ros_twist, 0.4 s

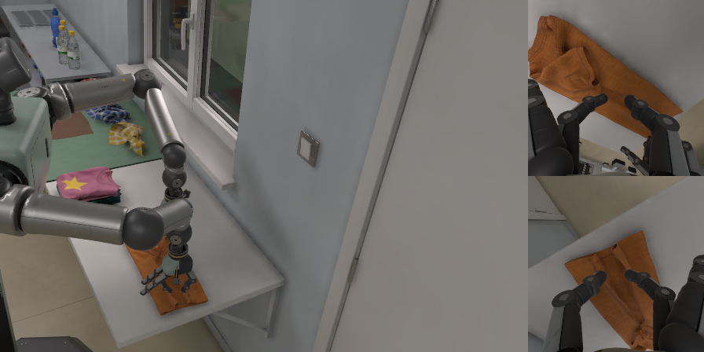R 508 -70 824, 0 0 -100, -100 -2 0, 26, tips 0 -23 145, 23 103 129, 0 21 146, -23 101 131. L 494 130 880, 0 0 -100, 80 -60 0, 24, tips 0 22 145, 23 -103 129, 0 -20 146, -23 -101 131. Base. Camera 467 -1229 2049, 19 81 -55, 98 -14 12

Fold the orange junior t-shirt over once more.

right_twist: {linear: {x: -0.028, y: -0.014, z: 0.038}, angular: {x: 0.00, y: 0.00, z: -0.65}}
right_gripper: {position: 0.026}
right_thumb: {thumb_x: 0.000, thumb_y: 0.000, thumb_z: 0.000}
right_index: {index_x: 0.000, index_y: 0.000, index_z: 0.000}
right_middle: {middle_x: 0.000, middle_y: 0.000, middle_z: 0.000}
right_ring: {ring_x: 0.000, ring_y: 0.000, ring_z: 0.000}
left_twist: {linear: {x: 0.041, y: -0.067, z: 0.007}, angular: {x: 0.01, y: 0.00, z: -0.29}}
left_gripper: {position: 0.026}
left_thumb: {thumb_x: 0.000, thumb_y: 0.000, thumb_z: 0.000}
left_index: {index_x: 0.000, index_y: 0.000, index_z: 0.000}
left_middle: {middle_x: 0.000, middle_y: 0.000, middle_z: 0.000}
left_ring: {ring_x: 0.000, ring_y: 0.000, ring_z: 0.000}
cmd_vel: {linear: {x: 0.000, y: 0.000}, angular: {z: 0.000}}
